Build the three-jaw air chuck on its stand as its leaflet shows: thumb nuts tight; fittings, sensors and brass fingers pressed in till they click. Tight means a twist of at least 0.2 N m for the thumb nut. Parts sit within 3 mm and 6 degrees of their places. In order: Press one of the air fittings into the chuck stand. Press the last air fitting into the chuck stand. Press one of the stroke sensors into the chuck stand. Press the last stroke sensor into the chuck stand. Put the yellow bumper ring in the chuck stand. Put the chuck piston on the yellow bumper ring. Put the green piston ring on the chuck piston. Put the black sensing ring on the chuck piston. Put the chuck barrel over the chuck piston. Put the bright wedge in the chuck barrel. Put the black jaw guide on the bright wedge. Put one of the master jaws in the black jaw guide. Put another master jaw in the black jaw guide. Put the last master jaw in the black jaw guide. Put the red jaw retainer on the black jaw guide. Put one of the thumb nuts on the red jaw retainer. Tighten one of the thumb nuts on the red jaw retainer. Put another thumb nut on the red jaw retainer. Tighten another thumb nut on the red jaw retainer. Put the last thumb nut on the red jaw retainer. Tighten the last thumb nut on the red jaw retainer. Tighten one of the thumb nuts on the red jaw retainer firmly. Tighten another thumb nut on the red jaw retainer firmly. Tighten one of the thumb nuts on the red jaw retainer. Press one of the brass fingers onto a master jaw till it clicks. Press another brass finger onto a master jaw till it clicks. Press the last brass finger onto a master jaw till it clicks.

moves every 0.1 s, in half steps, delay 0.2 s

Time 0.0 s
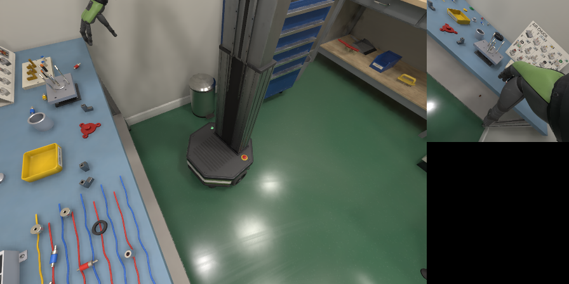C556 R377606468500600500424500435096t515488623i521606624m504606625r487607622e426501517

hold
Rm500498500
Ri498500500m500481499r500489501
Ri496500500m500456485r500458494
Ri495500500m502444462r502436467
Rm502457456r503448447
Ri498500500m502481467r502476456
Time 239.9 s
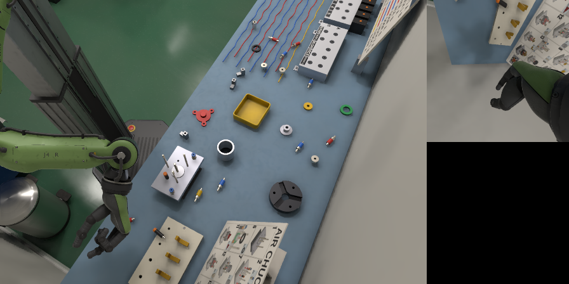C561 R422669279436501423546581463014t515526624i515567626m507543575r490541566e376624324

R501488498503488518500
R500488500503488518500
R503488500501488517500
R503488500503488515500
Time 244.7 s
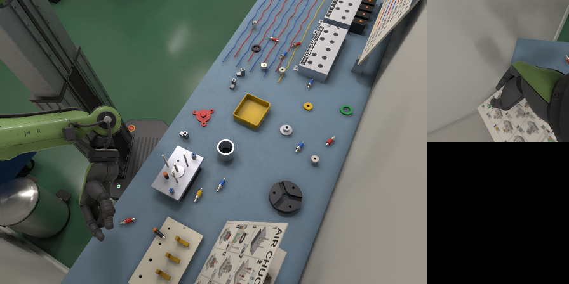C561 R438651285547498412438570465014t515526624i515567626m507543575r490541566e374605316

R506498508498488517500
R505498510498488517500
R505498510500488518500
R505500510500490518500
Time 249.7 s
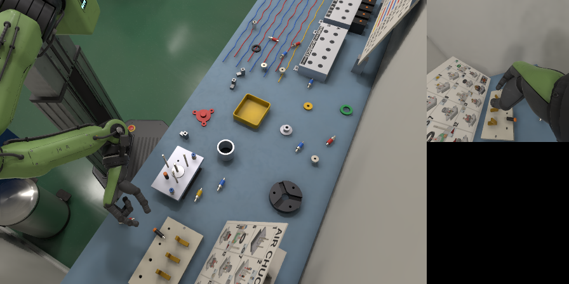C561 R444690301566554448438501422014t515526624i515567626m507543575r490541566e378629312

R502546504e499546502
R502548504e499546502
R502548501e499546502
R502548501e499546502
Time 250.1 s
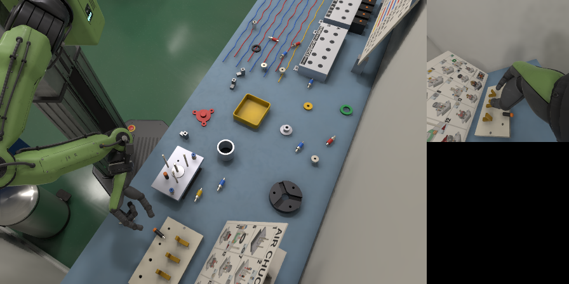C561 R444701301566554448438501422014t515526624i515567626m507543575r490541566e378642313

R502550501e499546502
R502548501e499546502
R502548501e499546502
R502546504e500546500
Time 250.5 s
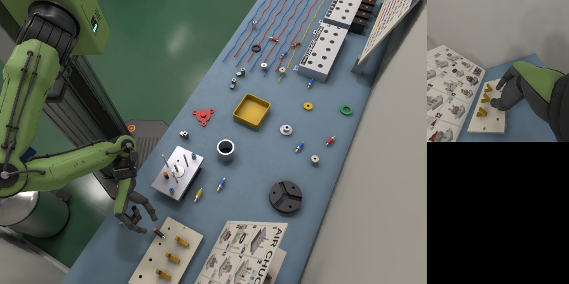C561 R444710301566554448438501422014t515526624i515567626m507543575r490541566e378649312

R502540504e500546500
R502530501e500540500
R502520501e500526500
R499512502
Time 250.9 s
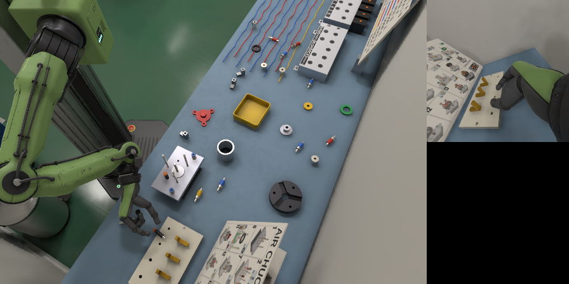C561 R444719301566553447438500422014t515526624i515567626m507543575r490541566e378659312

hold
R500500500
hold
hold
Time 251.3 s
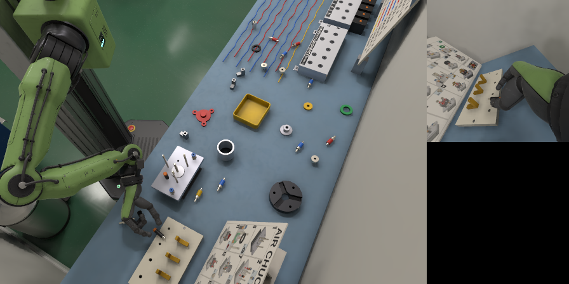C561 R444722301566553447438500422014t515526624i515567626m507543575r490541566e378662312

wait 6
Rt500502500i500497500
R499502502500498500500t501506499i501493498m500500498r500500499
R499504502500496500500t500502500i500498500m500500499r500499500
R500502503500496500500t501505499i501495499m500500498r500500499
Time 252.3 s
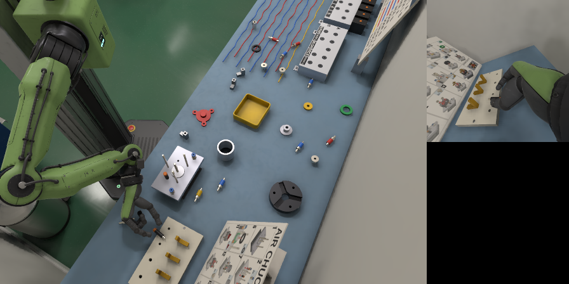C561 R444722301566553447438500422013t515527624i515566626m507543575r490541566e378662312

Rt500499500i500501500m500500501r500500501
Rt500505499i500495499m500500499r500500499
Rt499498501i499503501m500500501r500500501
hold
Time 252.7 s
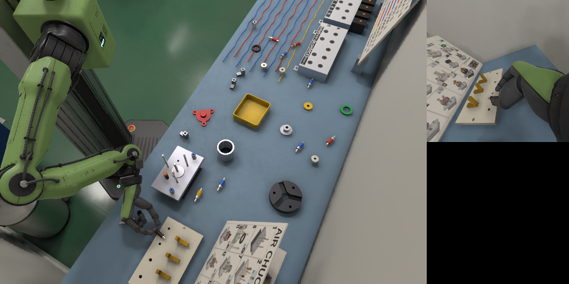C561 R444722302567553449439500421007t516531624i516561625m507543573r490540565e379660312

hold
R500502500t500499500
hold
R500504500
R500506500
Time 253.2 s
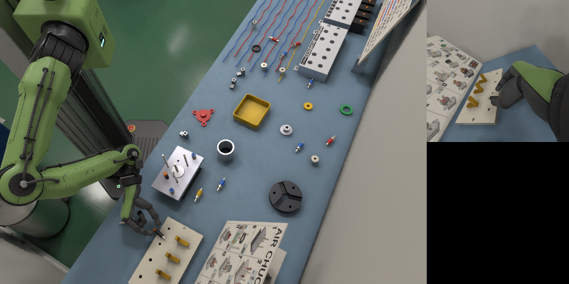C561 R444723302567553449439500421009t515529624i515564626m507543574r490540566e379660312

R500508500e503506500
R500508500e503508500
R502508501e501510498
R500508503e500510500
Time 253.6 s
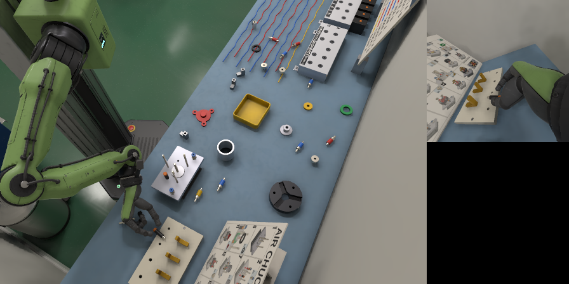C561 R444724302567553449439500421009t515529624i515564626m507543574r490540566e380661312

R499510502e501510498
R500510500e501508498
R500508500e501508498
R500508500e500508500
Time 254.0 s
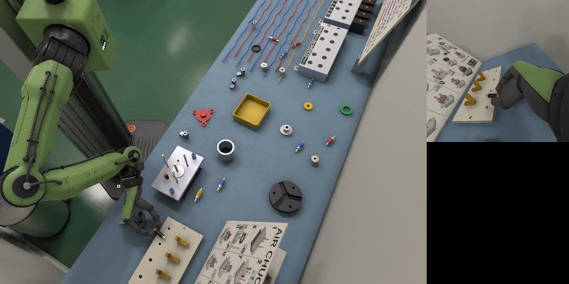C561 R444726302567553449439500421009t515529624i515564626m507543574r490540566e380663312

R500508500e500508500
R500506500e500508500
R502504501e501504498
Re503502500
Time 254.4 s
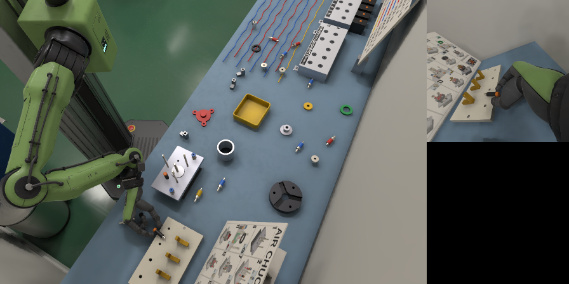C561 R444728302567553449439500421009t515529624i515564626m507543574r490540566e379665312

R500502500
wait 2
Rt499500501i500497500
Rt500504501i501494500
hold
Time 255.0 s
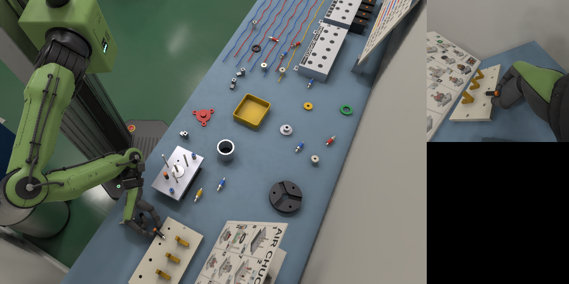C561 R444728302567553449439500421009t515530624i515564626m507543574r490540566e379666312

Rt500506500i501494500
Rt499507500i500494500
Rt499505500i500497500
Rt500506497i501493497r500500499
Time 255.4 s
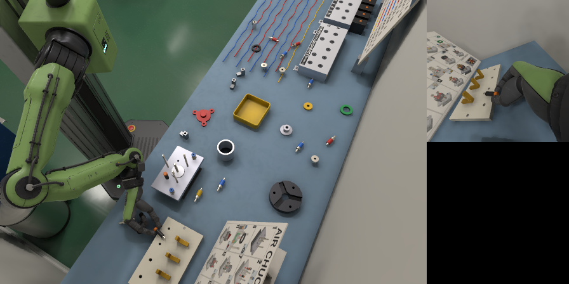C561 R444728302567553449439500420002t516534625i516558626m507543574r490540566e379665312

Rt501512495i503487494m500500497r500500497
Rt501518493i503481492
Ri503483493m500500497r500500497
Rm500500497r500500497
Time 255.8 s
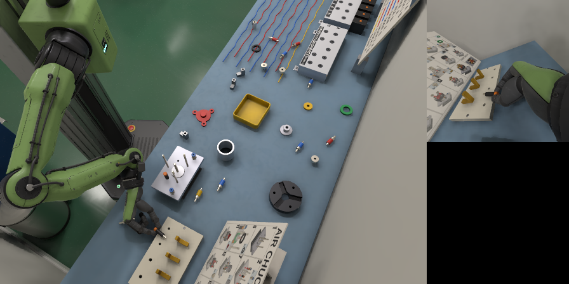C561 R444728302567553449439500420000t516535624i516557625m507543572r490540564e379665312

Rt502517494m500500497
Rm500500497r500500497
Rm500500497r500501497
R500496500
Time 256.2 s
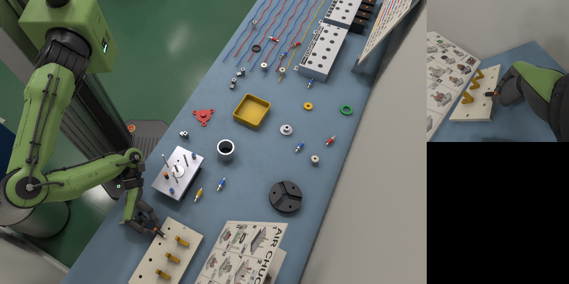C561 R444728302567553449439500421000t515536624i517557625m507543568r490540561e379666312

R500486500m500500497r500501497e503486500
R500474500e503472500
R500462500e503460500
R500454500m500501498r500501499e503456500
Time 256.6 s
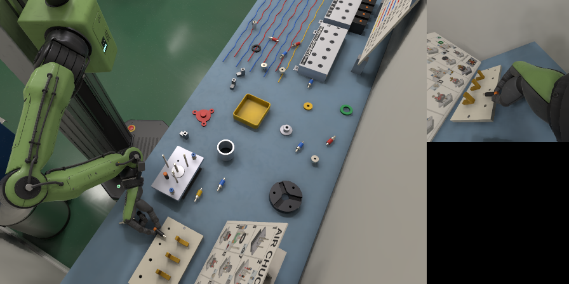C561 R444726302567553449439500421000t515536624i517557625m507544565r490542557e379663312

R500444500e503454500
R500442500e503452500
R500446500e503454500
R498450499e503452500
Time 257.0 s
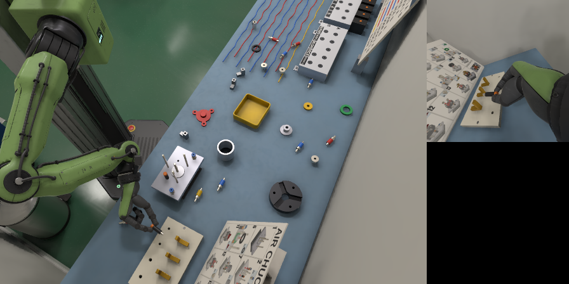C561 R444716302567553448439499421000t515536624i517557625m507544563r490542556e380656312

R497452497e503452500
R497452497e503452500
R498450499e503454500
R498452499e501454498
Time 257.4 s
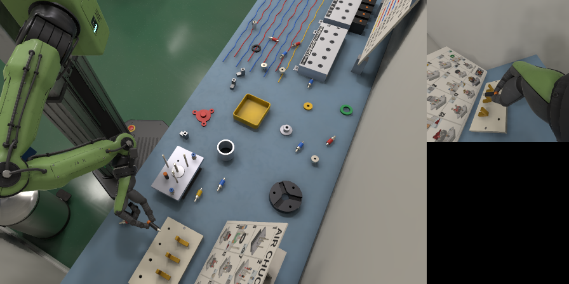C561 R444705302567552448439499421000t515536624i517557625m507545563r490543556e380643312

R498452499e501454498
R498452499e503452500
R498450499e503452500
R498450499e503454500
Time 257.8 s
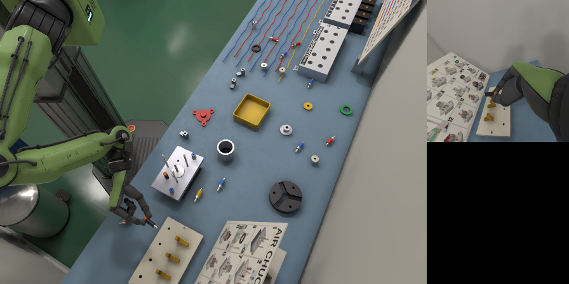C561 R444695302567552448439499421000t515536624i517557625m507545563r490543556e380633312

R498452499t503517494e501454498
R498460499e500454500
R498470499e500460500
R500482500e501476498
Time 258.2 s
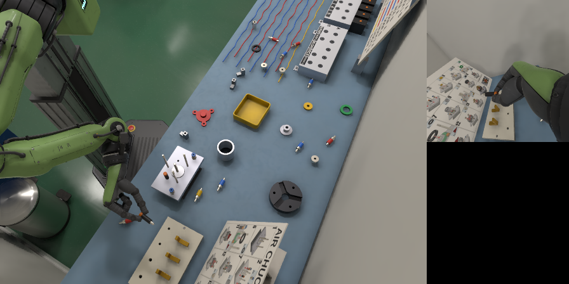C561 R444686302567553448439499421000t516536624i517557625m507545563r490543556e380626312

hold
hold
R502498501501504493500
R500496503503506487500
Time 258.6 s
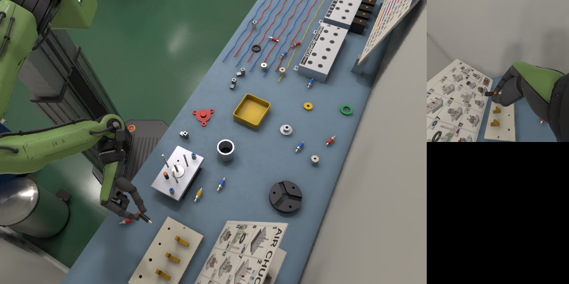C561 R444683302567553449439500420000t516536624i517557625m507545563r490543556e380620312

R500496503506508484500
R500496503504510483500
R499496502504510483500
R499496502504510483500
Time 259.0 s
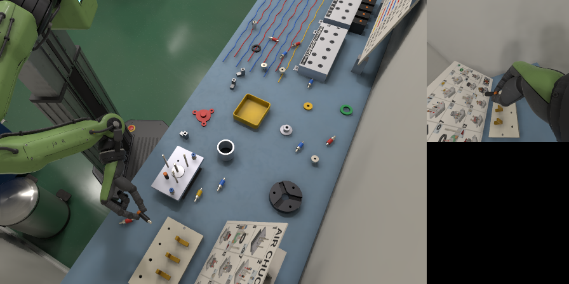C561 R444682302570548447436508424000t516536624i517557625m507545563r490543556e379621312

R500496503506510481500
R499496504506510481500
R499498504504510483500
R500498503506510484500
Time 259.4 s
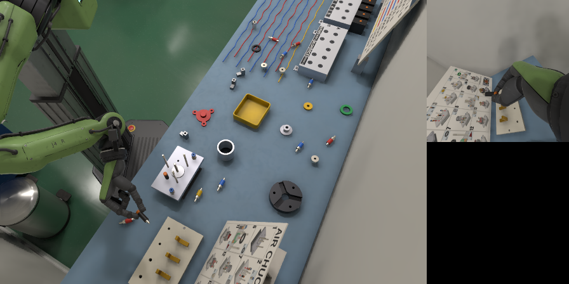C561 R444681302571541443432520429000t516536624i517557625m507545563r490543556e377623313

R500498503507510482500
R499496502506510481500
R497498503504510483500
R499498504504510483500
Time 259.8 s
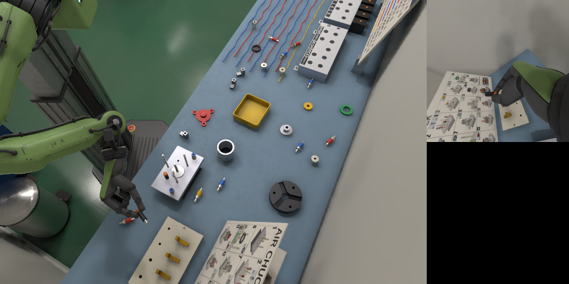C561 R444681302572533439430533436000t516536624i517557625m507545563r490543556e375627314

R499498504506510481500
R499498504506510481500
R499498504506510484500
R499498504506510484500
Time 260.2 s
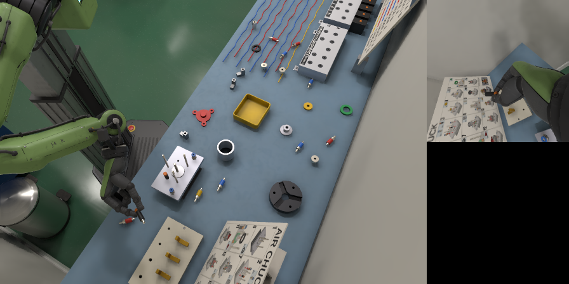C561 R443680303571526435431545443000t516536624i517557625m507545563r490543556e374629314

R499498504506510481500
R499498504506510481500
R499498504506510484500
R499498504506512484500
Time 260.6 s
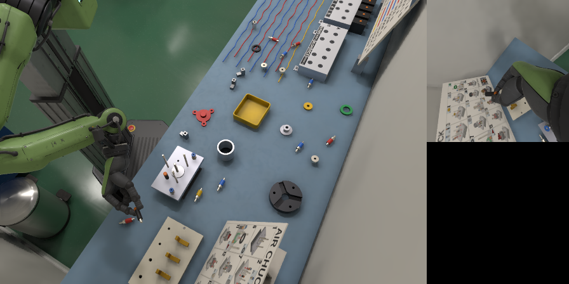C561 R443679304569520431434556450000t516536624i517557625m507545563r490543556e373631315

R499498504504512483500
R499500504506510481500
R500500506504510483500
R500500506506510484500
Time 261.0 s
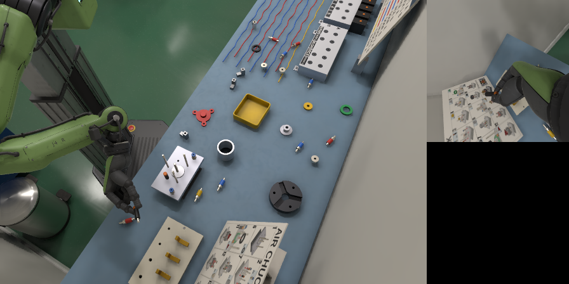C561 R443679304566515426438566458000t516536624i517557625m507545563r490543556e372634316

R500500506506510484500
R500500506506510481500
R500500506506510481500
R500500506506510484500
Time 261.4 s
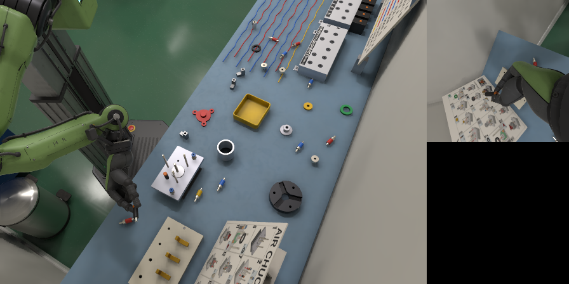C561 R442679305561510422444576466000t516536624i517557625m507545563r490543556e371637318

R499500507506512484500
R499500507506512484500
R500500506506510481500
R500500506506510481500t503517494
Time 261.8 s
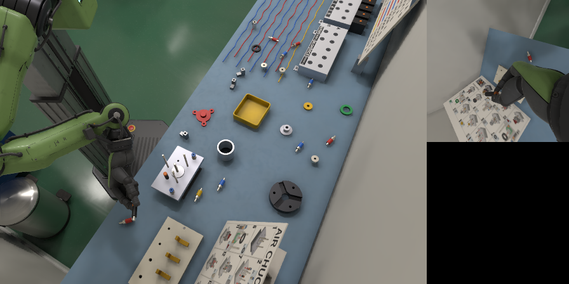C561 R442679306556507418450583473000t516536624i517557625m507545563r490543556e371639319

R499500507506512484500
R499502507506512484500
R499502507506510484500
R502500507506510484500
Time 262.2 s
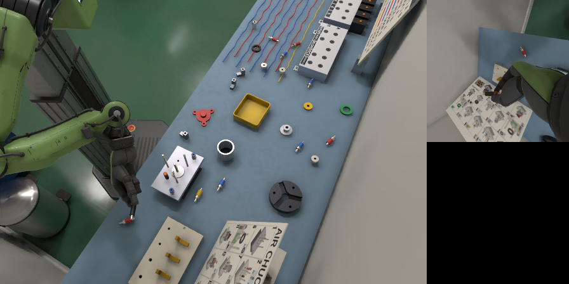C561 R442679307550504413459589481000t517536624i517557625m507545563r490543556e371642320

R502500507506512484500
R501502508507512482500
R501502508507510482500
R501502508506510484500
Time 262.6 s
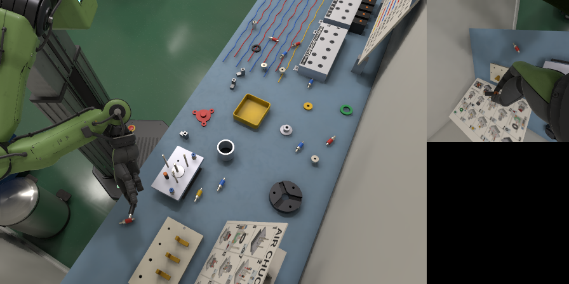C561 R442679308542502409471595489000t517536624i517557625m507545563r490543556e371646322

R501502508506512484500
R501502508507512482500
R503502508507510482500
R503502508506510484500
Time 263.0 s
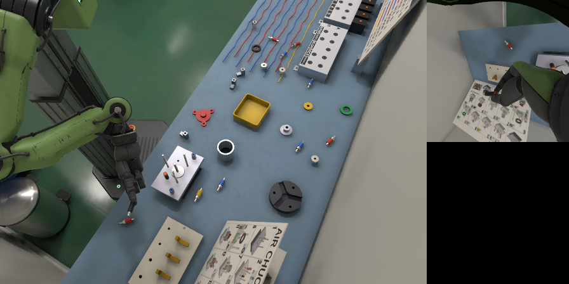C561 R441680310535502406482598496000t517536624i517557625m507545563r490543556e371649323

R501502508506512484500
R502502510506512484500
R502502510506512484500
R502502510506512484500
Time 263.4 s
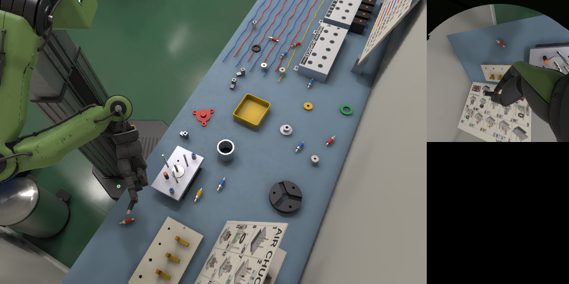C561 R442680312527503404494600502000t517536624i517557625m507545563r490543556e371651325

R502502510507512482500
R504502511507510482500
R504504511507510485500
R504504511507512485500
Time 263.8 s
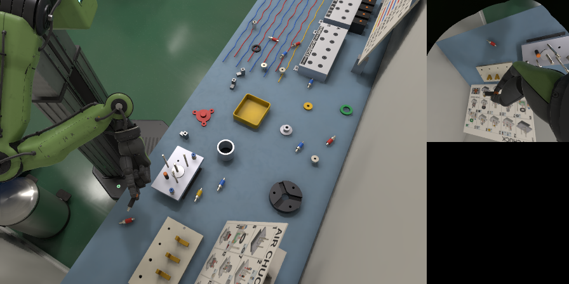C561 R442681313520505402506600506000t517536624i517557625m507545563r490543556e372653326

R504502511506512484500
R504502511506512484500
R504502511507512485500
R504502511509512484500
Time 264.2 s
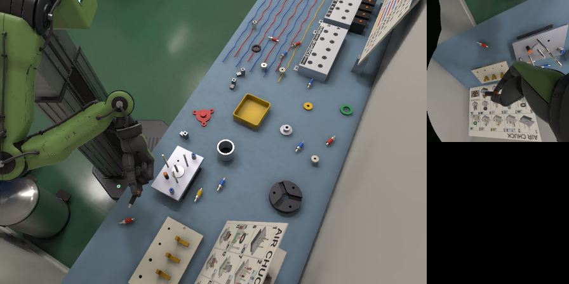C561 R442681315513508401518598511000t517536624i517557625m507545563r490543556e372656328

R506502511507512482500
R506504511509512484500
R505504512507512485500
R505502512507510485500
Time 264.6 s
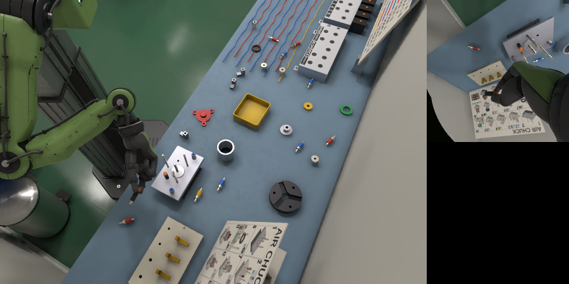C561 R443682318505513401531594514000t517536624i517557625m507545563r490543556e373659329

R505500512507510485500
R505502512509512484500
R507502514509512484500
R507502514509512484500
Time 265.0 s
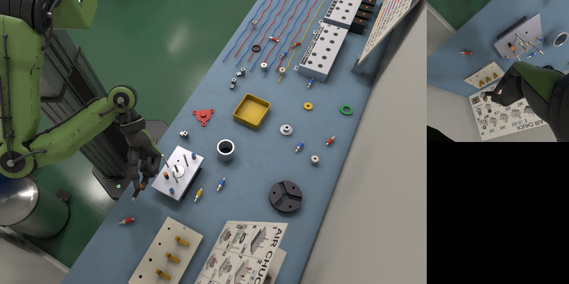C561 R444683321497519402544589516000t517536624i517557625m507545563r490543556e375662332

R507502514507512485500
R507502514507512485500
R507502514507512485500
R507500514507512485500
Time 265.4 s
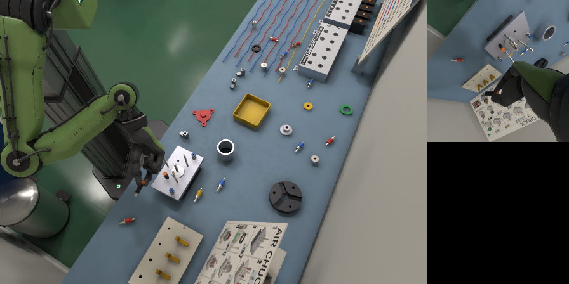C561 R445684323492525404553583517000t517536624i517557625m507545563r490543556e376664333

R508500515509512484500
R510502513509512484500
R510502513509512487500
R508502515509512487500
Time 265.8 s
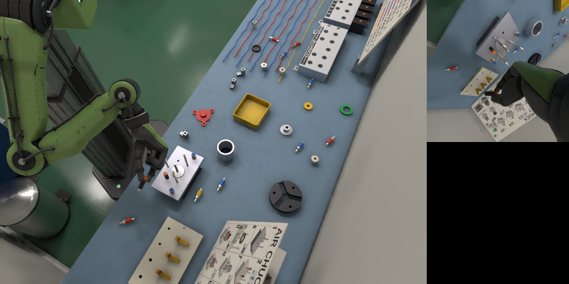C561 R447684326487534407565574517000t517536624i517557625m507545563r490543556e378667336

R508500515510512485500
R508500515509512484500
R508500515510512485500
R511500515509512487500t501517494
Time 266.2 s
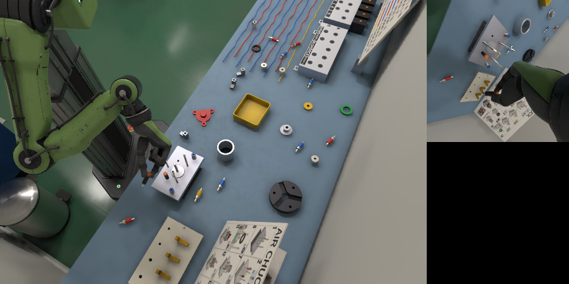C561 R448685329483541410573566516000t517536624i517557625m507545563r490543556e379669338

R511498515509512487500
R510500513509510487500
R505500510505506491500
hold
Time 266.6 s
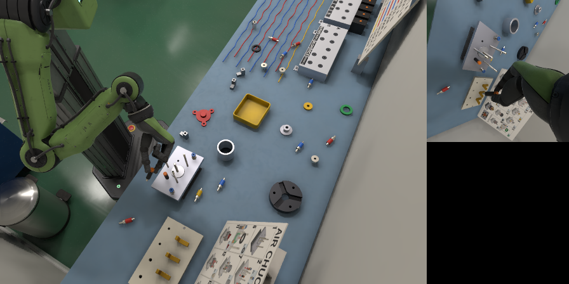C561 R450685332479549415581557513000t516536624i517557625m507545563r490543556e381671340

hold
R500500500500500500500
R502500501501502498500
R505498507505506494500
R508498512508510488500
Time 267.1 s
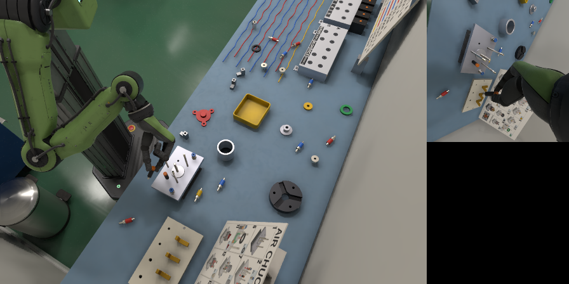C561 R450685333479551416583555513000t516536624i517557625m507545563r490543556e382672341

R510498516509512487500
R511500518509512487500
R513500516510512485500
R513498516510512485500
